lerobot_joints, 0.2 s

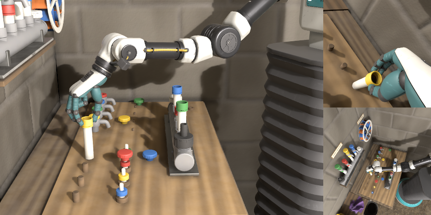R joints 47 -2 48 -1 -58 -1, 685 -205 138, 0 0 -100, 100 4 0, 25, tips 15 26 124, 24 66 126, 6 66 125, -10 40 60, -21 40 55. Torso joints 447. Base. Camera 937 871 552, -39 -86 -33, -91 41 0
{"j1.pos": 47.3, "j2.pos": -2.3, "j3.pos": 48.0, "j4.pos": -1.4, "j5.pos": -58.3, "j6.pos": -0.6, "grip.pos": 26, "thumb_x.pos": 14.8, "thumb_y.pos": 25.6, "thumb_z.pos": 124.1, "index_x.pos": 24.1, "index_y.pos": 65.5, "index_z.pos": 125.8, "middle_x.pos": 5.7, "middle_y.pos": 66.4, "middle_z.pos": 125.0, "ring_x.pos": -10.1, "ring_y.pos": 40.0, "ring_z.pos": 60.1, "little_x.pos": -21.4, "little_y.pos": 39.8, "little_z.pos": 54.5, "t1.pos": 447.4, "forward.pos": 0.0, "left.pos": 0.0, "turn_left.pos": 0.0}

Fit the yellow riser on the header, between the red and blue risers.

{"j1.pos": 47.1, "j2.pos": -2.2, "j3.pos": 52.9, "j4.pos": -0.8, "j5.pos": -63.0, "j6.pos": -1.3, "grip.pos": 11, "thumb_x.pos": 16.9, "thumb_y.pos": 47.1, "thumb_z.pos": 118.1, "index_x.pos": 22.2, "index_y.pos": 53.7, "index_z.pos": 122.5, "middle_x.pos": 5.7, "middle_y.pos": 56.7, "middle_z.pos": 121.0, "ring_x.pos": -10.1, "ring_y.pos": 41.0, "ring_z.pos": 57.1, "little_x.pos": -21.1, "little_y.pos": 40.1, "little_z.pos": 53.1, "t1.pos": 447.4, "forward.pos": 0.1, "left.pos": 0.2, "turn_left.pos": 0.0}
